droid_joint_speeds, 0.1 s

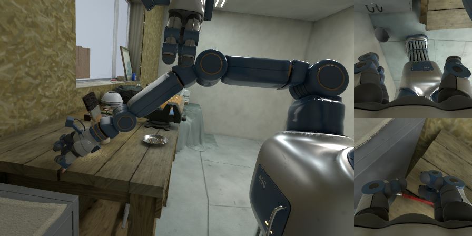R joints 0 84 -1 51 -39 -7 88, 775 -50 42, 77 28 -58, 47 -86 20, 19, tips 0 -21 107, 15 20 109, -15 21 108. L joints -25 24 -2 95 -19 70 122, 444 58 355, 0 0 -100, 0 -100 0, 115, tips 0 72 116, 15 -71 117, -15 -71 117. Torso joints 316. Camera 422 424 325, 4 -97 -24, -99 -7 13

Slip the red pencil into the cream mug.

[-0.40, 0.29, -1.05, -0.33, 0.94, 0.00, 0.19, 0.82, 0.000, 0.000, 0.000, 0.000, 0.000, 0.000, 0.000, 0.000, 0.000, 0.00, 0.02, 0.00, -0.02, 0.00, 0.01, 0.00, 0.00, 0.000, 0.000, 0.000, 0.000, 0.000, 0.000, 0.000, 0.000, 0.000, 0.000]
